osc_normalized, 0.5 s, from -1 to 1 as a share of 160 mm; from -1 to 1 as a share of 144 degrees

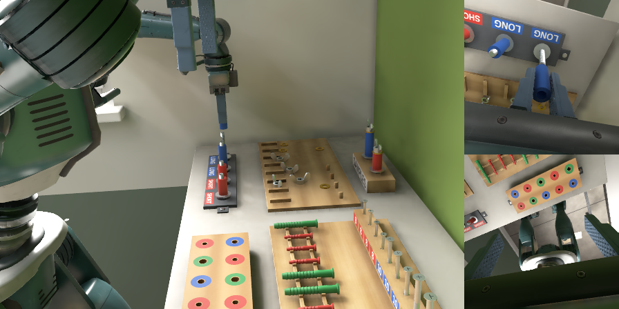R 349 -50 1229, 0 0 -100, 0 -100 0, 110. L 250 503 974, 0 0 -100, -18 98 0, 19. Base. Camera 512 -681 1333, -19 92 -36, 98 18 -7

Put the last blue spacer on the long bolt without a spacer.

[0.000, 0.000, 0.000, 0.000, 0.000, 0.000, -1.00, -0.023, -0.003, -0.060, 0.000, 0.000, 0.000, 1.00, 0.000, 0.000, 0.000]
